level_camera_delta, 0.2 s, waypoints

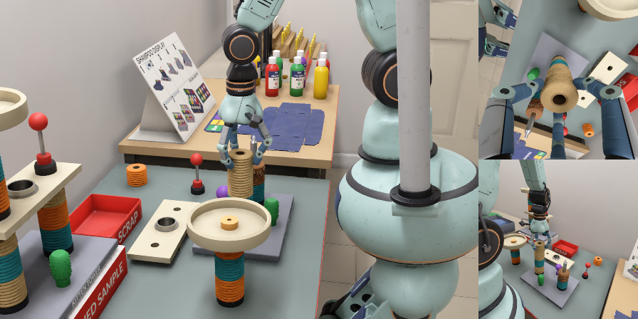R 2 484 1107, 0 100 0, -98 0 20, 51, tips 0 -34 146, 30 17 146, -29 16 146. Base. Camera 706, 0 40 92, 100 0 0

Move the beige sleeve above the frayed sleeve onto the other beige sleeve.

R500500500500500500506t500496500i504502500m496502500 B500500500
